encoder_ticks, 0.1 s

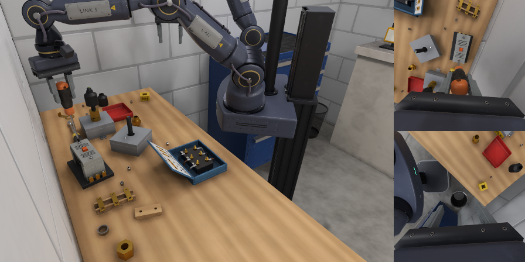R joints -7 27 37 94 -31 81 140, 401 -40 1143, 0 0 -100, 100 5 0, 76. L joints 10 45 -28 41 2 87 -62, 569 476 1097, -1 0 -100, 54 84 0, 33. Torso joints 577. Base. Camera 51 1092 1425, 17 -83 -53, -98 -20 0
1966,2356,2473,3114,1697,2968,3639,76,2163,2560,1724,2518,2073,3041,1345,33,577,0,0,2048

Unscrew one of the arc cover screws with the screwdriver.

1966,2357,2473,3113,1697,2969,3639,76,2160,2559,1716,2531,2080,3026,1414,0,577,0,0,2048
